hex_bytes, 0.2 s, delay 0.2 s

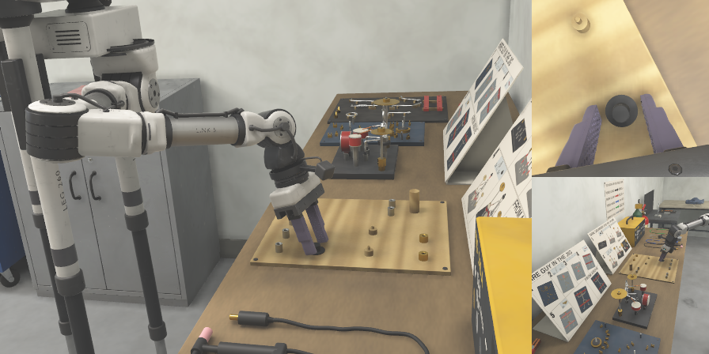R 51 502 1008, 28 95 -15, -49 0 -87, 42. Base. Camera 521, -3 34 94, 100 8 0

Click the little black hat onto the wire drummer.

800800800800800800FF0800800800
